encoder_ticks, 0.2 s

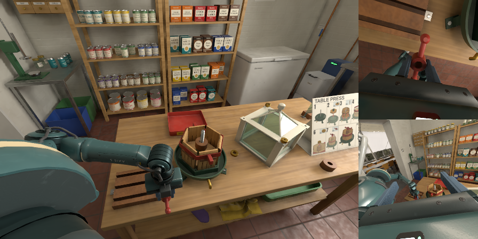R joints 47 35 24 129 -64 89 0, 309 -198 611, 27 96 -7, 96 -27 5, 110. L joints 37 58 -68 127 -126 87 108, 306 216 107, 1 0 -100, 67 -74 1, 35. Torso joints 469. Base. Head 30 38. Camera 103 44 649, 68 39 -61, 50 -87 0
2578,2446,2325,3512,1317,3062,2046,110,2474,2704,1271,3499,615,3032,3275,35,469,0,0,2048,2389,2479

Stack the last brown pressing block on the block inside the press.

2579,2445,2323,3512,1316,3061,2047,110,2474,2705,1272,3499,617,3032,3275,24,469,21,-26,2121,2388,2480
